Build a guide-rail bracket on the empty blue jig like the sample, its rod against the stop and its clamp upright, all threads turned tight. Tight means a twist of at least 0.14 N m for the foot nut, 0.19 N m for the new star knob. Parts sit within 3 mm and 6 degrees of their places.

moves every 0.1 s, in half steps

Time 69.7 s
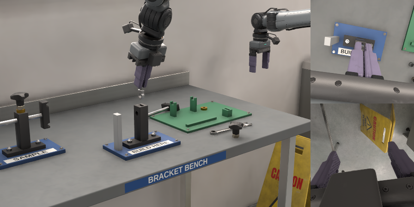C516 R616629808500600500567500574094e672559737 L493594606478594527578501563006e566504548

L498514501501502497500
L498516501
L497514499
L502512499
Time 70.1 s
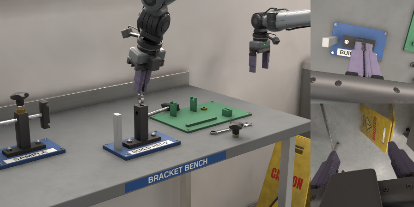C516 R616629808500600500567500574094e672559737 L492597606479594527578500562006e564504549

L500510500
L500508500
L500506500
L502510499
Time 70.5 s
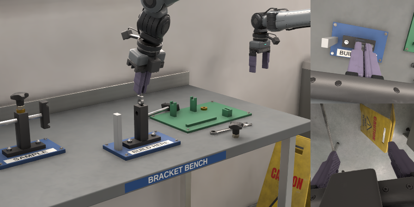C516 R616629808500600500567500574094e672559737 L492598606479594527579499562006e563504549

hold
hold
L502508499
L502504499
L502502499
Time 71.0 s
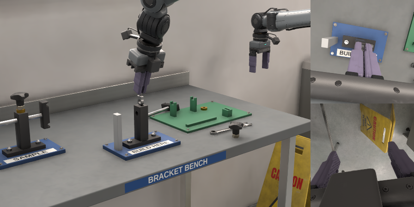C516 R616629808500600500567500574094e672559737 L492598606479594527578499562006e563503549

L501498497
hold
hold
L501502502
L501506502
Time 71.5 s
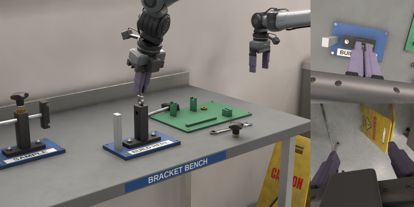C516 R616629808500600500567500574094e672559737 L492598606479594527578500562006e564504549

L500508500
L500510500
hold
hold
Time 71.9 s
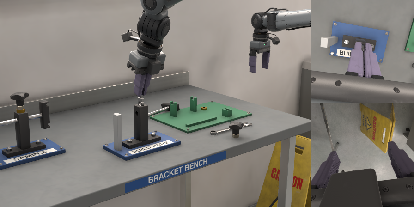C516 R617629808500600500567500574094e672559737 L492599606479594527578500562006e563504549

hold
L500504500
L500512500
L500520500
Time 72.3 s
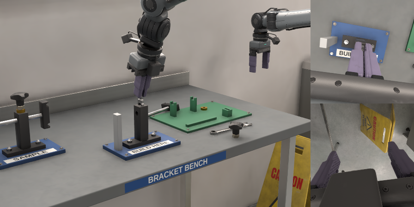C516 R616629808500600500567500574094e672559737 L492601606479594527578500562006e563504550

L501524502
L501522502
L501518502
L501514502
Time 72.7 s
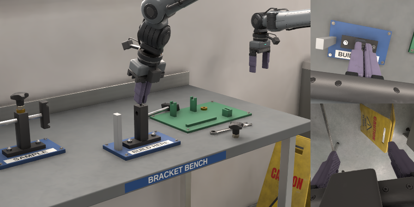C516 R616629808500600500567500574094e672559737 L492606606479594527578500562006e562505551

L501508502
hold
hold
L501502502500500500514
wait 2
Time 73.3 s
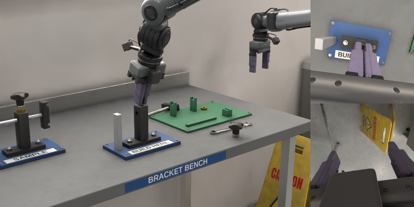C516 R616629808500600500567500574094e672559737 L492606606479594526578500562006e562506551

hold
hold
hold
hold
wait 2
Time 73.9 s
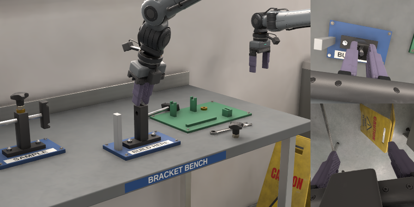C516 R616629808500600500567500574094e672559737 L493606606479594527578500562020e562506551

L499472498500498500500
L499442505503490501510
L499424526507462503500
L505422546510432505516
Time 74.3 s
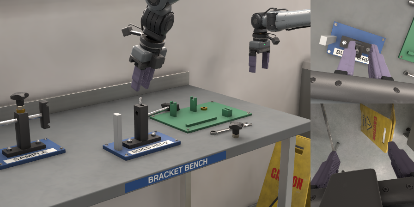C516 R616629808500600500567500574094e672559737 L492594610472593525564499577034e565504548

L508438563510422508500
L505456574508422509500
L503478563506436510500
L503498543504454507500e464506533
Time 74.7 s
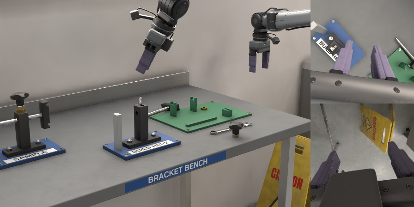C516 R616629808500600500567500574094e672559737 L494586623456589511518497598036e561505551

L506512534503464505500e486554534
L504508530502476503500
L503504517501490502500
hold
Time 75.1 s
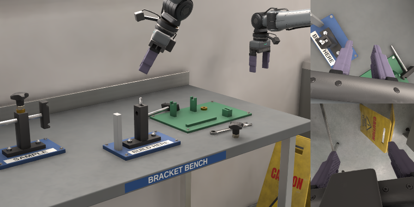C516 R616629808500600500567500574094e672559737 L494587628453588505503496600036e559514557

hold
hold
hold
L498500504503496501500
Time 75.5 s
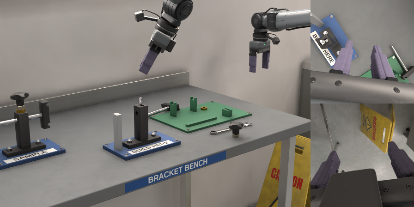C516 R616629808500600500567500574094e672559737 L494587628453588505503496600036e559514557

L497500511507490500500
L497500518513486502500e510528505
L495500522516480504500e513536511
L493502527521474504500e515544517
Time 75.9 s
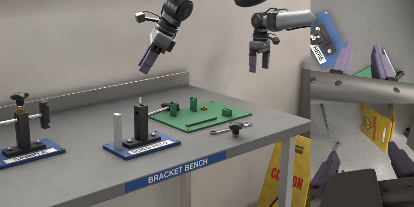C516 R616629808500600500567500574094e672559737 L493587632450586508490485598036e561519558

L491498536525468503500e516552523
L492498540529462501500e518558526
L493498542532456502500e521562531
L494498544535452500500e526568538
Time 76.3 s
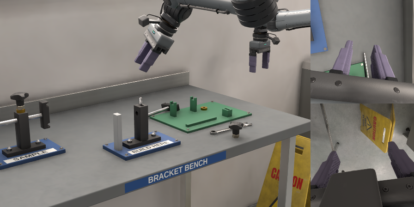C516 R616629808500600500567500574094e672559737 L492587641446583512462464585036e565531564

L496500547537450499500e529570548
L497500549538446498500e531570556
L501500548541442494500e534570564
L507500550541440491500e536566572
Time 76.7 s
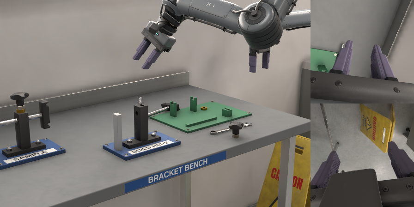C516 R616629808500600500567500574094e672559737 L491587651444582513431445548036e571547576

L512504551541440487500e538562578
L517506551540440485500e538554582
L522506552539440483500
L528506553535442481500
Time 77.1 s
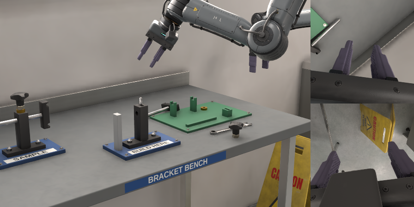C516 R616629808500600500567500574094e672559737 L496588663448584514415448495036e580560595

L533508555533446478500
L538508554530448477500
L541508552528450476500e533514578
L543506551525454476500e530508576
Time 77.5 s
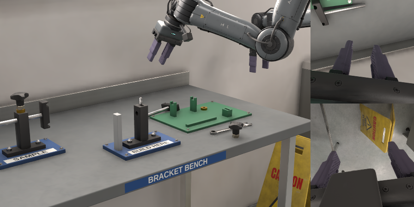C516 R617629808500600500567500574094e672559737 L504590675458590515418470451036e589565615

L542504550522460478500e531506575
L543502548517464478500e533502569
L540500543515468479500e530498561
L537500538512474481500e525494553
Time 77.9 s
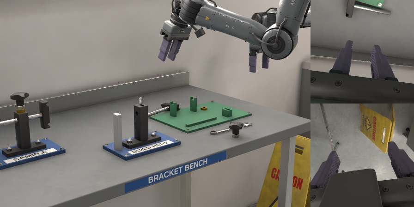C516 R616629808500600500567500574094e672559737 L513590685469594518431491428036e596566630

L530500531508480483500
L523498523506486487500
L517500516505490492500
L510500508502494496500
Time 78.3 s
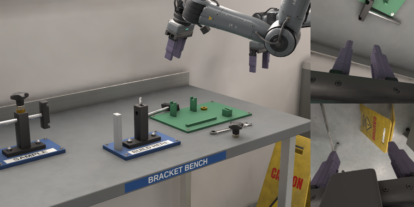C516 R616629808500600500567500574094e672559737 L518590689475595519438500421036e600565637

hold
hold
hold
L498504501
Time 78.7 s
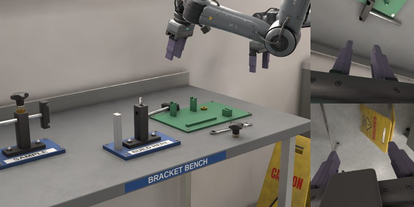C516 R616629808500600500567500574094e672559737 L518590690476595519438500421036e600565637

L491518508496504493500
L482536516492508486500
L471558522487516475500
L470578523480522468500
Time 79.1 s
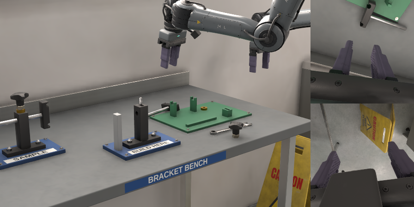C516 R617629808500600500567500574094e672559737 L514601693491599513432504427036e592562641

L476586519477522465500
L484586512477522465500
L493576504481518472500e420450511
L497560499485512483500e444460508
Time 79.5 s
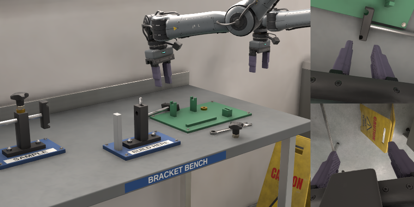C516 R616629808500600500567500574094e672559737 L510618696515599496423509436036e572551645

L502540496492506491500e468476505
hold
hold
hold
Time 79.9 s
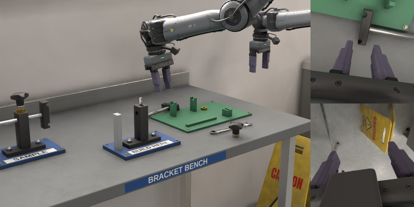C516 R616629808500600500567500574094e672559737 L511621695517598494423510438036e567548645

L503514498
L505528497
L507542496
L506548499
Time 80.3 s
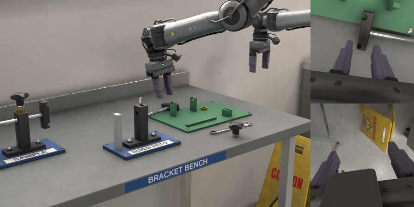C516 R616629808500600500567500574094e672559737 L512628695517598494423510438036e567547645

L506544499500500500500
L503536498
L502524499
L500512500
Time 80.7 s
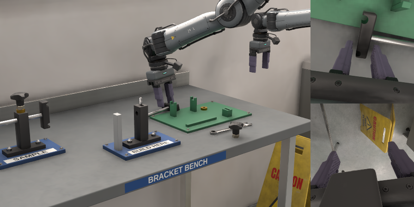C516 R616629808500600500567500574094e672559737 L512635694518598494423510438036e565545645

hold
L502502499
L502500499500500500464
L500500500
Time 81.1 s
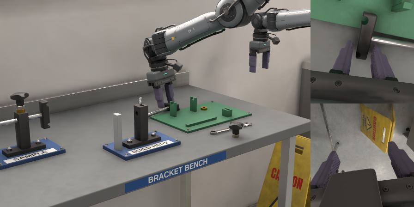C516 R616629808500600500567500574094e672559737 L513635694517598494423510438036e565546645

hold
hold
hold
hold
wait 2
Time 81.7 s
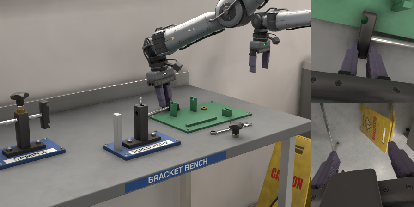C516 R616629808500600500567500574094e672559737 L513635694517598494422510438020e564545645

L500474500504500502500
L500446500509500506500
L501432490518498515500e559554466
L503426482527498521500e568556466
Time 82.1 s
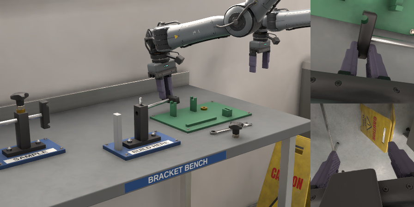C516 R616629808500600500567500574094e672559737 L513626694511599502422510438020e572553640

L506426468532498525500e573548470
L508430451539496530500e586548464
L512434432545496536500e597548441
L521446415550496540500e614548398
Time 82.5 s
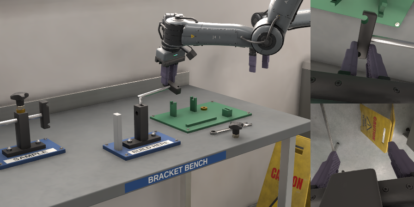C516 R616629808500600500567500574094e672559737 L514610683488595530421509439020e591564631

L525454410555496544500e636538373
L525462406558496549500e655518385
L524466401560496553500e654498418
L523476392558494554500e632484448
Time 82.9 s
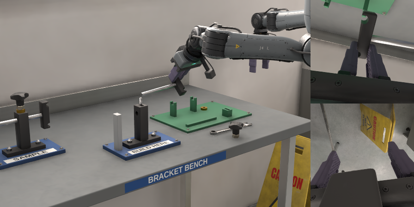C516 R617629808500600500567500574094e672559737 L520602663459565564420507441020e622569608

L525488387555494553500e597480462
L528504387552494548500e555484464
L528516392548494544500e517490459
L522528417538496535500
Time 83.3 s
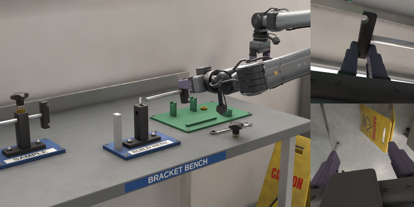C516 R617629808500600500567500574094e672559737 L526602639441518578421502439020e635565599

L513538445527496526500
L505530474516498514500
L502512492
hold
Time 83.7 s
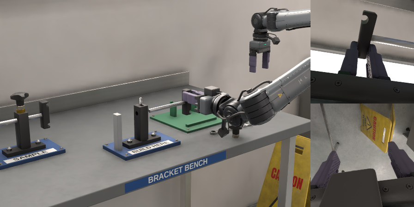C516 R616629808500600500567500574094e672559737 L528608631438500579421500438020e630565593

hold
L497500499
L493500497
L490498495
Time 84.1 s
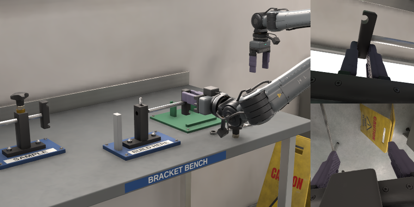C516 R616629808500600500567500574094e672559737 L527608631438500579421500438020e630565593

L489498493498498501500
L491498494
L492500495
L491500494501500502500
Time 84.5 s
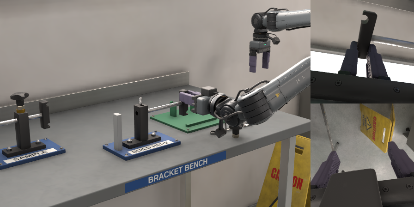C516 R617629808500600500567500574094e672559737 L526608629438500578422500438020e628565592

L491498494
L494498494
L495500496
hold
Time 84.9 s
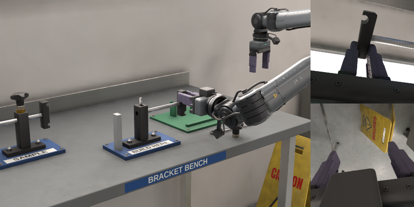C516 R617629808500600500567500574094e672559737 L524608628438500578422500438020e627565591

hold
hold
L496498498
L491498494
L486498488
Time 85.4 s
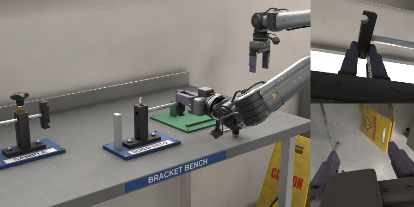C516 R616629808500600500567500574094e672559737 L523608627438500578422500438020e626565591

L482500485
L478500483
L474500481
L469498476
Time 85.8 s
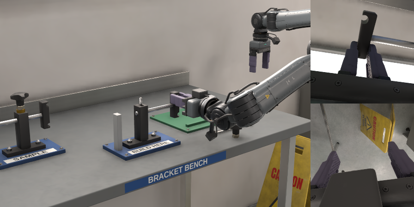C516 R617629808500600500567500574094e672559737 L518608623438500578422500438020e621565588

L465498472
L461500470
L462500469
L469498476
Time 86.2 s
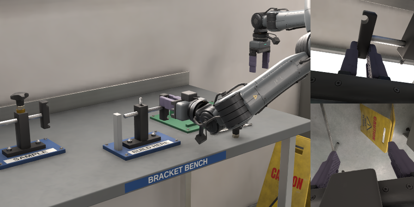C516 R616629808500600500567500574094e672559737 L510608617438500578422500438020e611563582

L479498485
L488500491
L492500495
L496500498
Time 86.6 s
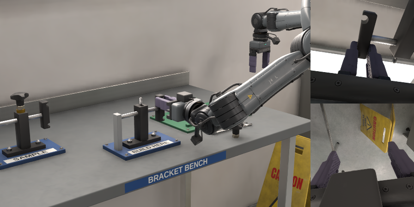C516 R617629808500600500567500574094e672559737 L508608615438500578422500438020e607562580

hold
hold
L499500498500500500514
hold
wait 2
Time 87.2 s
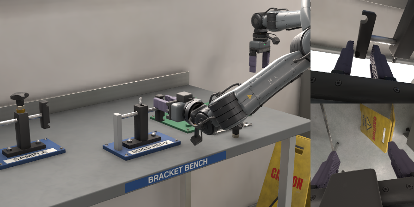C516 R616629808500600500567500574094e672559737 L507608615438500578422500438034e607562580

L501500502
hold
L500500500
hold
hold
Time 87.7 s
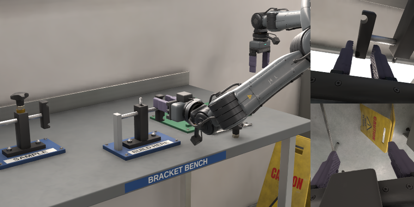C516 R616629808500600500567500574094e672559737 L507608615438500578422500438034e607562580

L517500478
L539500460497504499500e523482460
L570504465484526493500e520460420
L590510490471552487500e498436396
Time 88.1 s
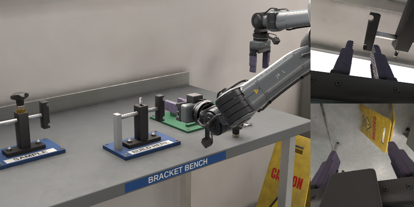C516 R617629808500600500567500574094e672559737 L519608609449508586414498449034e611558571

L583512536461566486500e474438415
L571516579453570489500e451446438
L559518597449572493500e429454461
L548516590448572499500e403452475
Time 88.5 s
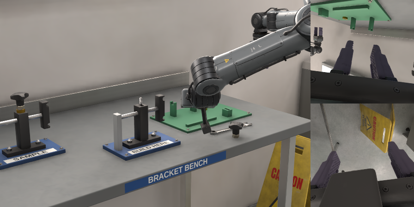C516 R617629808500600500567500574094e672559737 L533612625498543590400496500034e601546557

L538514582448572506500e385452492
L535514577447572513500e377458516
L529514571452568517500e378460534
L521512565457564521500e389474556
